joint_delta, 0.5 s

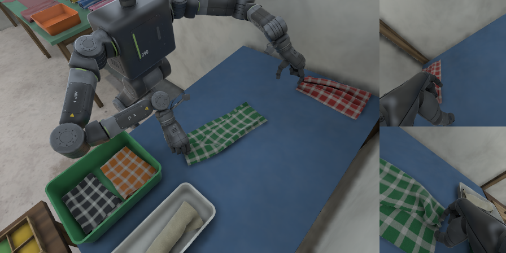R joints 65 52 -86 131 28 -92 97, 401 -194 29, 0 0 -100, 95 -31 0, 18, tips 15 23 124, 15 71 126, 6 42 73, -10 40 66, -21 39 59. L joints 67 55 -62 97 48 -73 51, 569 314 106, 0 0 -100, -98 -18 0, 48, tips 15 -4 124, 15 -89 125, 6 -44 74, -10 -41 66, -21 -39 59. Torso joints 270. Base. Camera 778 -454 740, -48 39 -79, 74 66 -12

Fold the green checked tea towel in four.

R543504518515554478489499t500500500i500500500m500501501r500500501l500500500 L500500500500500500500501t500500500i500500500m499500500r500501500l499499499 B500500500
